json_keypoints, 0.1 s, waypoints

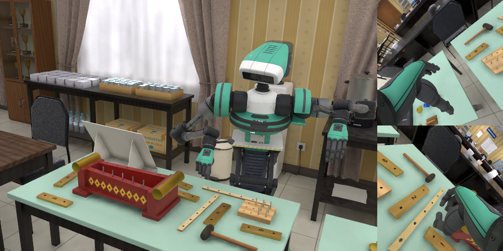R 445 -217 143, 7 0 -100, 100 -7 7, 7, tips 18 31 106, 18 63 108, 7 43 74, -10 40 66, -21 39 59. L 437 300 320, 0 1 -100, -97 24 0, 96, tips 15 12 123, 21 -106 124, 4 -106 125, -13 -107 122, -28 -104 102. Base. Camera 1902 -36 867, -94 -18 -30, -20 98 4
{"right": {"points": [435.8, -216.9, 262.5, 431.1, -215.7, 141.8, 457.9, -217.6, 143.8], "thumb": [17.5, 31.2, 106.1], "index": [18.1, 63.0, 108.2], "middle": [6.6, 43.2, 74.5], "ring": [-10.0, 40.2, 65.8], "little": [-21.3, 39.1, 59.3]}, "left": {"points": [437.2, 299.8, 440.4, 380.6, 314.6, 320.6, 493.1, 286.3, 320.1], "thumb": [15.1, 12.0, 123.1], "index": [21.1, -105.7, 124.2], "middle": [4.0, -106.2, 125.3], "ring": [-12.5, -106.9, 121.5], "little": [-28.1, -104.4, 102.2]}, "base": [0.0, 0.0, 0.000]}

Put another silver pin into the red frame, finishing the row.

{"right": {"points": [425.6, -167.9, 252.5, 421.4, -166.2, 131.8, 447.7, -169.1, 133.8], "thumb": [17.6, 30.2, 106.0], "middle": [6.6, 43.3, 74.6], "ring": [-10.1, 40.2, 65.6], "little": [-21.1, 39.1, 59.3]}, "left": {"points": [436.8, 300.6, 440.3, 379.9, 314.3, 320.6, 492.4, 286.1, 320.1]}, "base": [0.1, 0.1, 0.000]}
